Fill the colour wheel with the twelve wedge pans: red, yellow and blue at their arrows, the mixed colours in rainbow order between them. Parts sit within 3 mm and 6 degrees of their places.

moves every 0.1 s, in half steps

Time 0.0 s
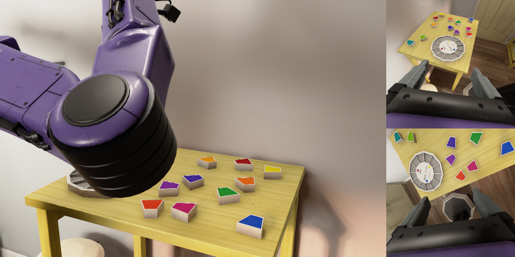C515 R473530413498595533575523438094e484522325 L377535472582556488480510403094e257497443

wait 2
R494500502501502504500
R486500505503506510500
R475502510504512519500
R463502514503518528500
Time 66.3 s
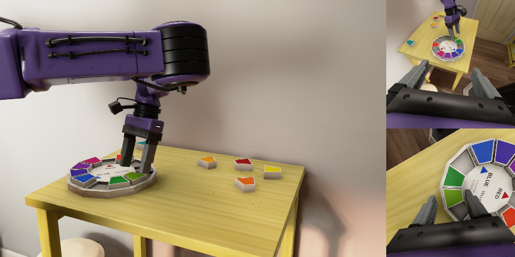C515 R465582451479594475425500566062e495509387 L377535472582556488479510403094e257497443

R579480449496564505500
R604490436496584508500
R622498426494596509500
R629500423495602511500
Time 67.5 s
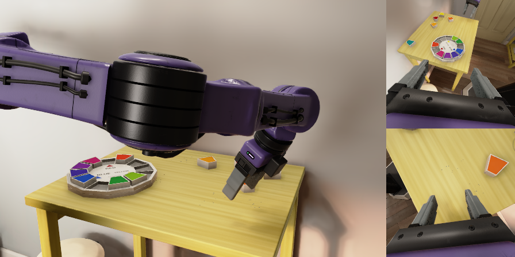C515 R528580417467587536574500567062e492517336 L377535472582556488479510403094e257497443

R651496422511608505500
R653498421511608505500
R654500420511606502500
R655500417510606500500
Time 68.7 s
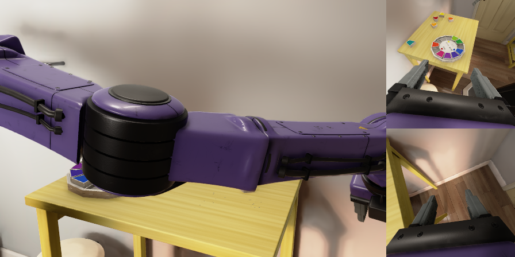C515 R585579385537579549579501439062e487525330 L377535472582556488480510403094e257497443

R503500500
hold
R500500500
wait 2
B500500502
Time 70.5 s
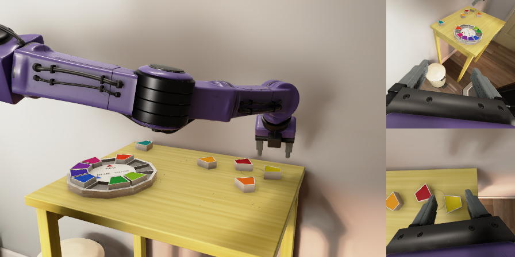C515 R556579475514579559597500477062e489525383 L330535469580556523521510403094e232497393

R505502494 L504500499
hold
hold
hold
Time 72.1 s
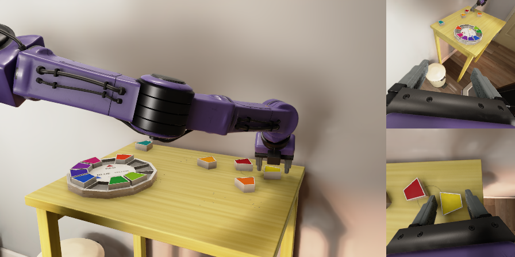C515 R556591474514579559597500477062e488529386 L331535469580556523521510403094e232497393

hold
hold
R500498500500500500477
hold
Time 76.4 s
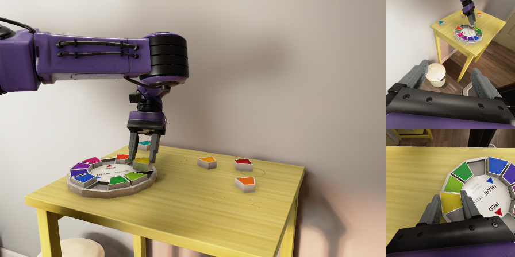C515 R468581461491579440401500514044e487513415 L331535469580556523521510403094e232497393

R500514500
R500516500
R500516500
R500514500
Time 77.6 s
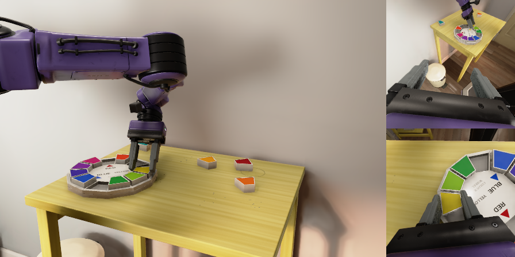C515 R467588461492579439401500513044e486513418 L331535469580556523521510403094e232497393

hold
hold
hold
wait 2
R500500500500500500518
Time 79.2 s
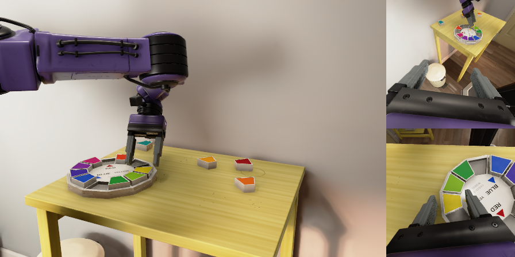C515 R468582461493579439401500512062e486513416 L331535469580556523521510403094e232497393

R544478520500446500500
R561488530502424499500
R576496539502408499500
R583498543502398499500
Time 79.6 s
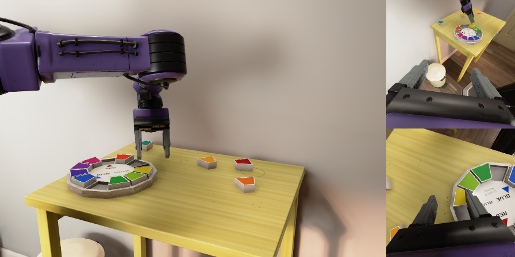C515 R477580466515580441403500475062e486512419 L331535469580556523521510403094e232497393

R586498546500394500500
R585498549500392500500
R584500550502392499500
R582500554502392499500
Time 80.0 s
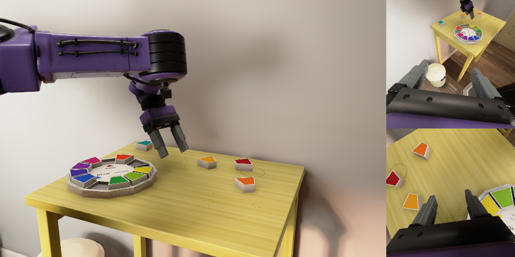C515 R491580473545580460434499425062e486512417 L331535469580556523521510403094e232497393

R579500554502392499500
R576500556500392500500
R574500557501392502500
R571502557501392502500
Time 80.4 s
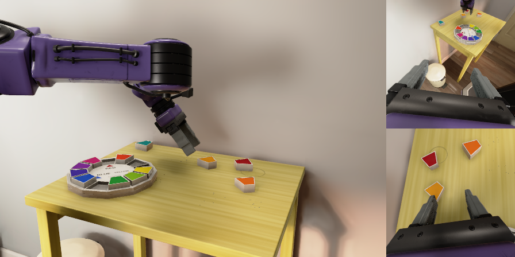C515 R503580482559581493489499401062e489516407 L331535469580556523521510403094e232497393

R565510552503400500500
R555518544503412500500e504522435
R539524533503434500500e501516454
R523528521503456500500
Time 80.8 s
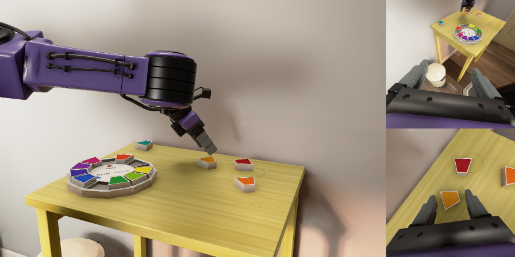C515 R513582490554581522539499408062e490520396 L331535469580556523521510403094e232497393

R511524512
R505518504
hold
R500504500
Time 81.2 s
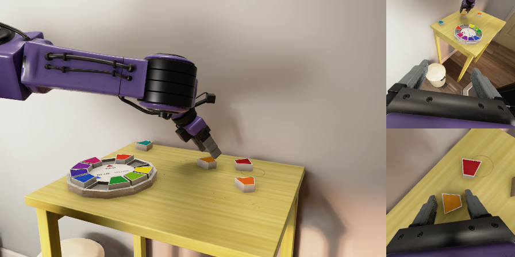C515 R514585491552581528548500412062e490521394 L331535469580556523521510403094e232497393

hold
hold
R500510500
R500522500
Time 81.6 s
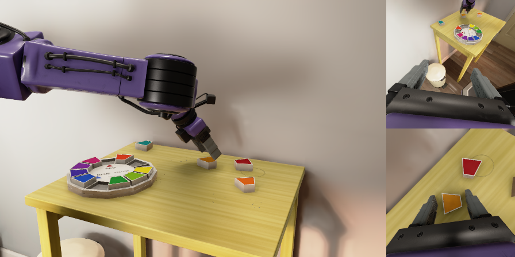C515 R514586492552581528548500412062e490521395 L331535469580556523521510403094e232497393

R500530500
R500532500
R500522500
hold
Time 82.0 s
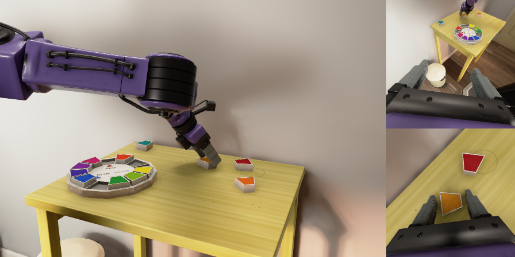C515 R514591492552581528548500412062e490521396 L331535469580556523521510403094e232497393

hold
hold
R500500500500500500478
hold
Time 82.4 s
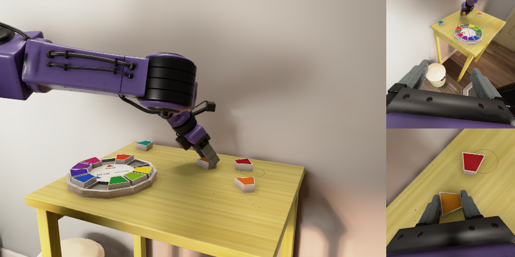C515 R514591492552581528548500412044e490521396 L331535469580556523521510403094e232497393

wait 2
R500498500500500500495
R500492500
R498478501
R497454500
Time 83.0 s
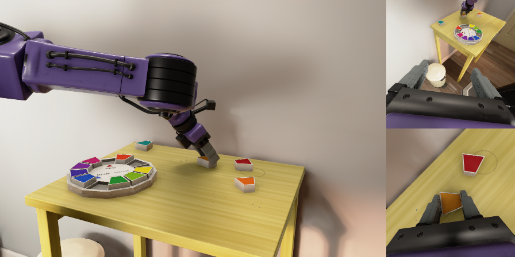C515 R514589492552581528548500412044e490521396 L331535469580556523521510403094e232497393

R496432498500504500500
R487428492500514500500
R473440487500530500500
R452462478499554498500
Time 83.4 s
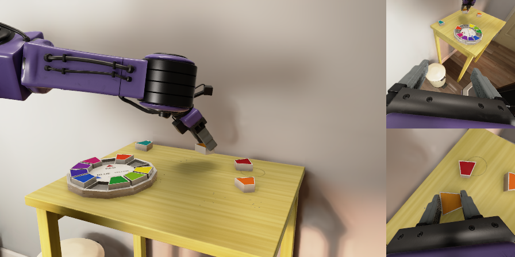C515 R512578490554581523539501408044e490521394 L331535469580556523521510403094e232497393

R433480470497576500500
R416494463497590500500
R408498458500600500500
R404500456500602500500
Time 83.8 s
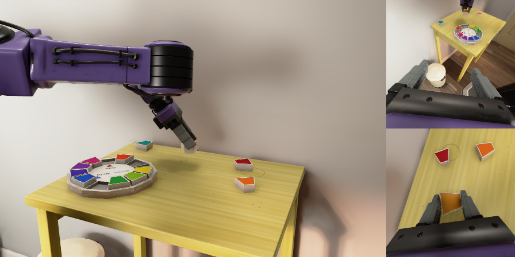C515 R499577484558581495490501400044e489516406 L331535469580556523521510403094e232497393

R401500456500604500500
R397502457497604500500
R395502458497604500500
R394506461497604500500
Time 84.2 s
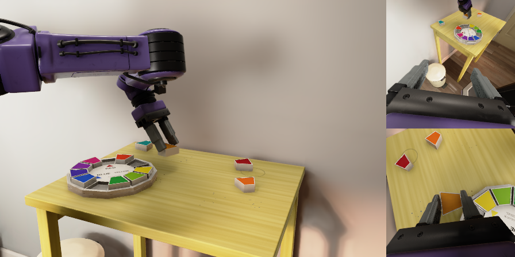C515 R482577477546581463437500422044e485511420 L331535469580556523521510403094e232497393

R398512463499598498500
R413516469500582500500
R433518477500564500500
R459516485498540501500
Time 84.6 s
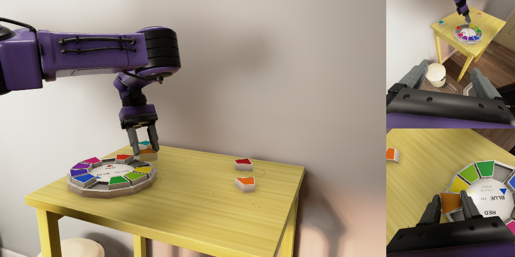C515 R469580473526581447410500457044e482510426 L331535469580556523521510403094e232497393

R480512493498522501500
hold
R497502500
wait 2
R500502500
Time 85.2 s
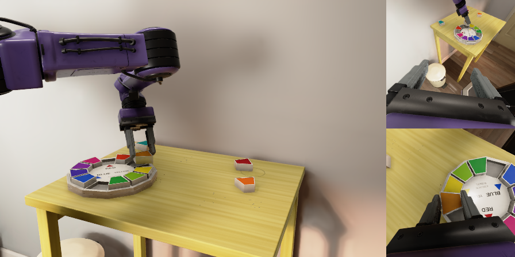C515 R467581472522581445407500462044e482511427 L331535469580556523521510403094e232497393

R500506500502500499500
R500510500
R498512501
R498514501
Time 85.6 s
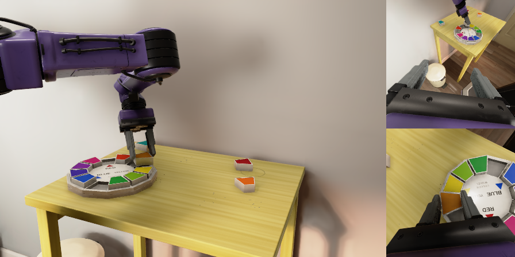C515 R467582472523581446407500462044e482511427 L331535469580556523521510403094e232497393

R499514498
R500516500
R500514500
R500514500
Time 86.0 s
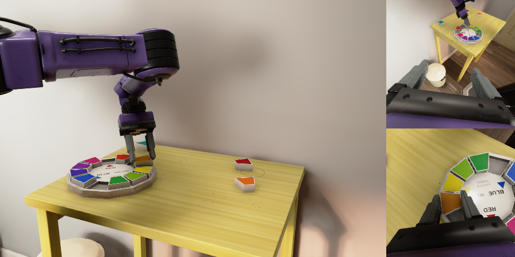C515 R467585472523581446407500462044e481511428 L331535469580556523521510403094e232497393

R500514500
R500514500
R500514500
R500512500
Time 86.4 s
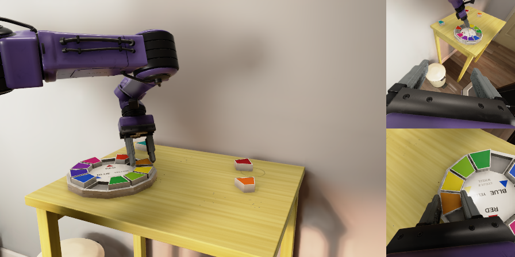C515 R467587472523581446407500462044e481512428 L331535469580556523521510403094e232497393

hold
hold
hold
R500502500500500500518
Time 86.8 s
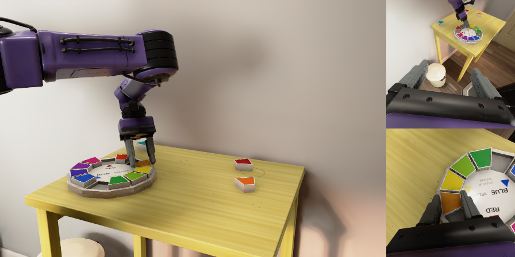C515 R467588472523581446407501462044e481512429 L331535469580556523521510403094e232497393

hold
hold
hold
R500498500
R499492498
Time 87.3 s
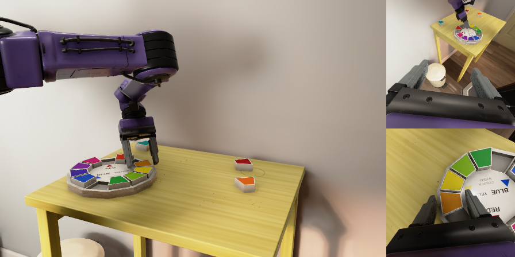C515 R467588472523581446407501462062e481512429 L331535469580556523521510403094e232497393

R502484499
R502470499
R509460496500496500500
R529460492500486500500
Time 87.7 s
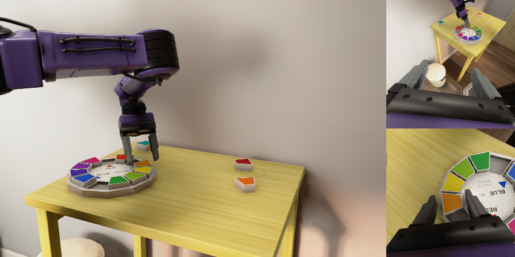C515 R468584472523581446408501462062e482511427 L331535469580556523521510403094e232497393

R557468483500470500500
R596480472500450500500
R628490461500432500500
R649496456500420500500e539532377
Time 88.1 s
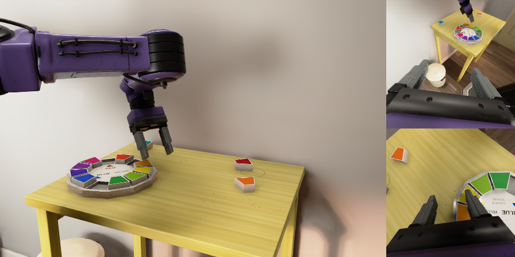C515 R481580468534581453419500441062e486512417 L331535469580556523521510403094e232497393

R659500453500414500500
R663498452499412498500
R665498454498412497500
R662498454499412496500
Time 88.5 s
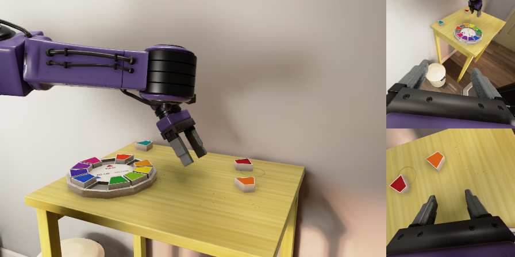C515 R507580461551582474456500410062e490518394 L331535469580556523521510403094e232497393

R659502456500412497500
R644510459500420497500
R621518466500432497500
R586524475500450497500
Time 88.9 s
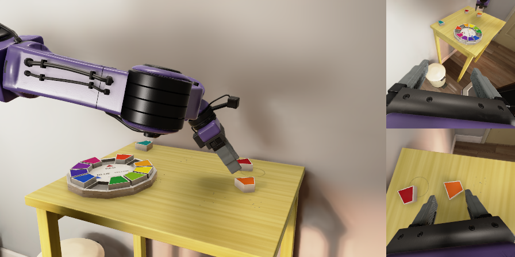C515 R530582455558582499500499400062e487524373 L331535469580556523521510403094e232497393

R552526487502470499500
R525522494502484499500
R510514497
hold
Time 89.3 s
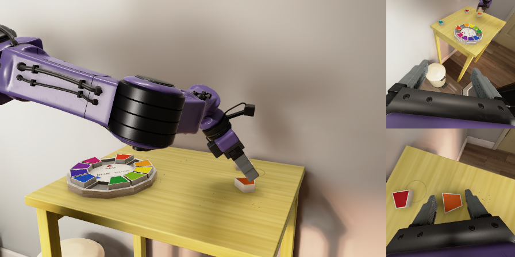C515 R537585453558581508514500401062e485527368 L331535469580556523521510403094e232497393

hold
hold
R500510500
R500520500
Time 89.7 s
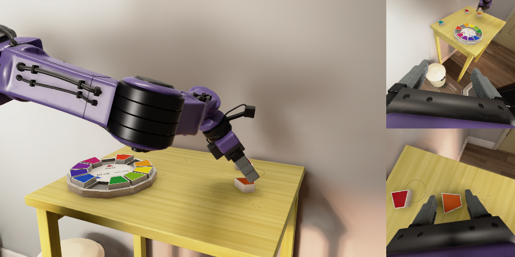C515 R537586453558581508514500401062e485527368 L331535469580556523521510403094e232497393

R500530500
R500530500
R500522500
R500512500
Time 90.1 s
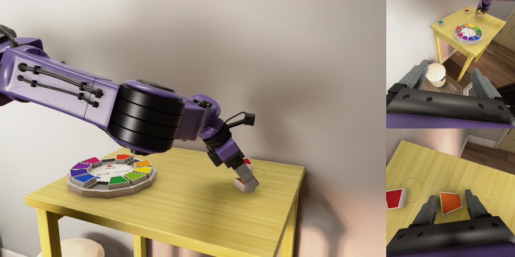C515 R537591453558581508514500401062e485529369 L331535469580556523521510403094e232497393

hold
hold
hold
R500500500500500500478
hold
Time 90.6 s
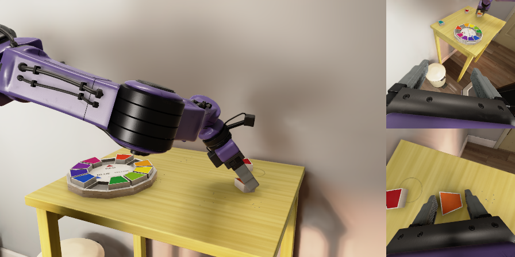C515 R537591453558581508514500401048e485529369 L331535469580556523521510403094e232497393

hold
hold
R500496500
R500486500500500500495
R500466500
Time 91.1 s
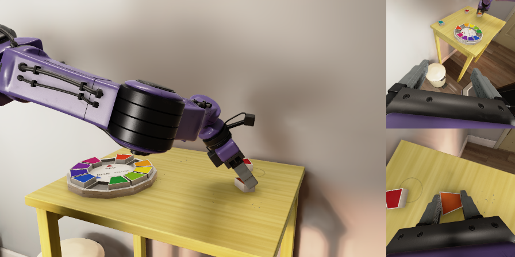C515 R537591453558581508514500401044e485529369 L331535469580556523521510403094e232497393

R498440501
R486430505500504500500
R467432512500510500500
R434450526500520500500
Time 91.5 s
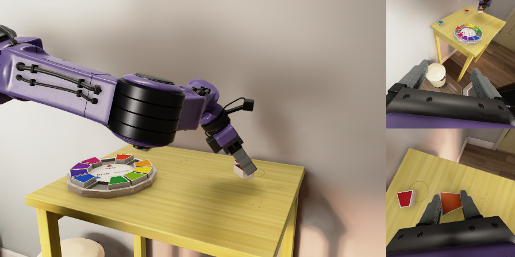C515 R535581453558581507512500401044e485526368 L331535469580556523521510403094e232497393

R400472539500532500500
R371488550498540501500
R351498557498546501500
R343500560498548501500
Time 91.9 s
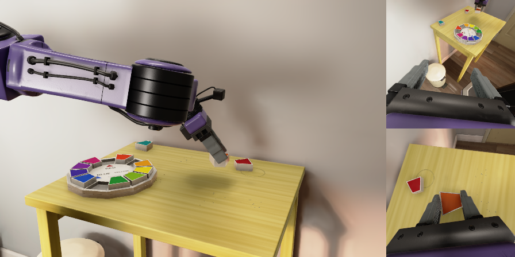C515 R517577461558581496492500400044e489521380 L331535469580556523521510403094e232497393

R339502561500548500500
R339502561500550500500
R336500560500550500500
R339502561500550500500
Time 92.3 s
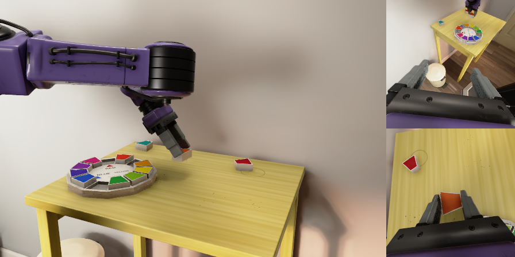C515 R491577470555581480466500406044e490516404 L331535469580556523521510403094e232497393

R340508560500548500500
R359514554500542500500
R385518542500534500500e446486609 Le501500502
R420518529501524502500
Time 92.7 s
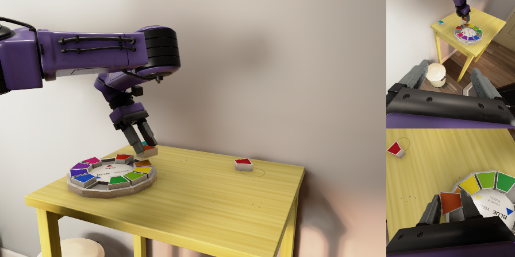C515 R467579479549581467444500417044e481510428 L331535469580556523521510403094e232497393

R455514516
R480510507501508502500
hold
hold
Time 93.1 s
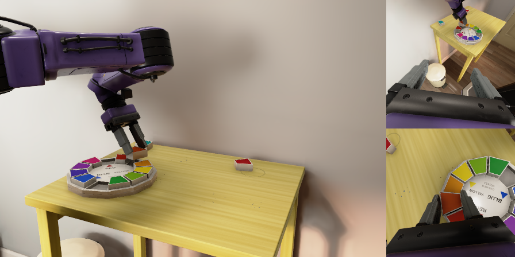C515 R462581481546581464439500421044e478510433 L331535469580556523521510403094e232497393

hold
hold
R500504500
R498508501
R498512501
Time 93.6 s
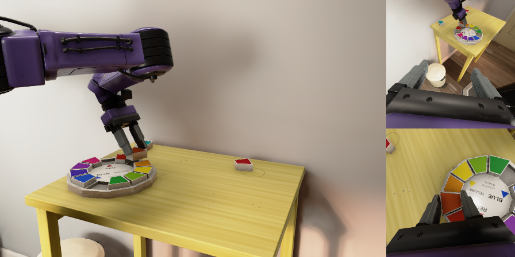C515 R461582481546581464439500421044e478510433 L331535469580556523521510403094e232497393

R498512501
R500514500
R500514500
R500514500
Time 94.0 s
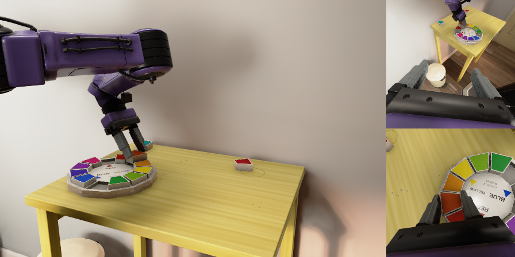C515 R461584482546581464439500421044e477511434 L331535469580556523521510403094e232497393

R500514500
R500514500
R500514500
R500514500
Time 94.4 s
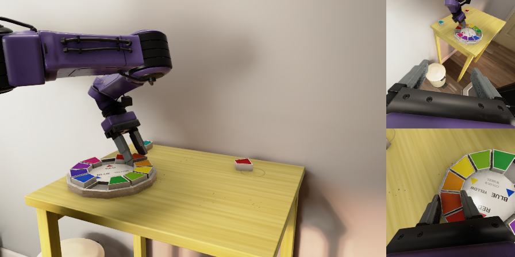C515 R461587482546581464439500421044e477512434 L331535469580556523521510403094e232497393

R500514500
R500510500
hold
hold
R500502500500500500518
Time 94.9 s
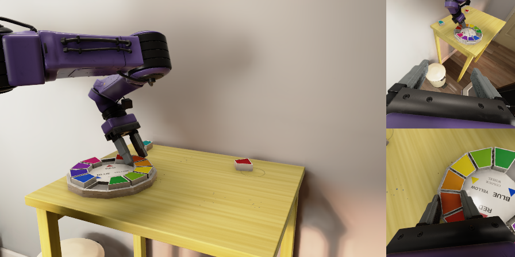C515 R461588482546581464439500421044e477512435 L331535469580556523521510403094e232497393

hold
hold
hold
hold
R499496498
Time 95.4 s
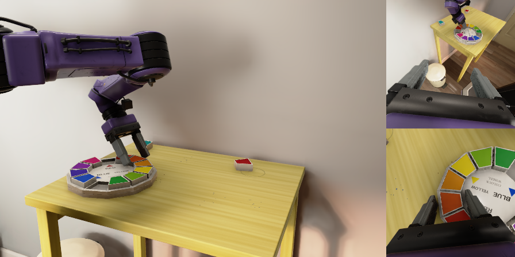C515 R461588482546581464439500421062e477512435 L331535469580556523521510403094e232497393

R499492498
R500478500
R501462502
R513456501500490500500
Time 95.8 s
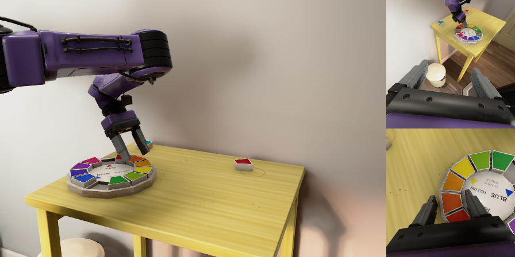C515 R461584482546581465439500421062e477511434 L331535469580556523521510403094e232497393

R531460502500474500500
R562472504500450500500
R594484510499426498500
R618494513499406498500
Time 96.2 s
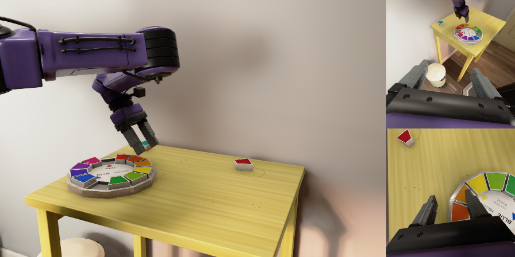C515 R472580483554581480464500407062e482510427 L331535469580556523521510403094e232497393

R629498514500394497500
R632498515500388497500
R631498516500386497500e531540336
R628498516502386496500e515536338
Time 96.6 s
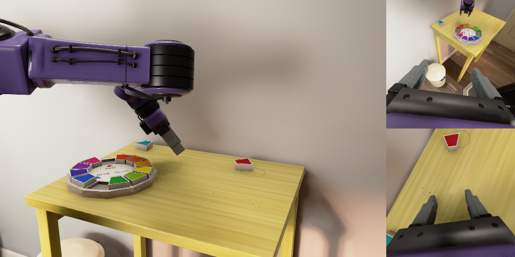C515 R494580486556582515526500403062e490516404 L331535469580556523521510403094e232497393

R628498516502386496500e501536348
R625498512503386498500
R624498511503386498500
R618498508504392499500
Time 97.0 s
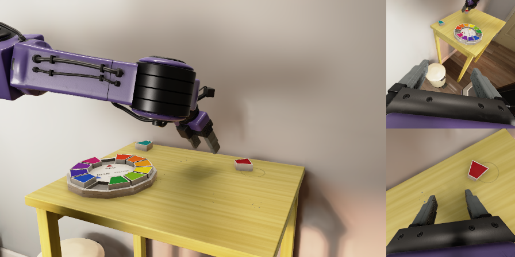C515 R513581488536582545579499439062e489521382 L331535469580556523521510403094e232497393

R608498508506402498500
R599496507507410500500e500500507
R595504505507416500500
R590512504506418498500
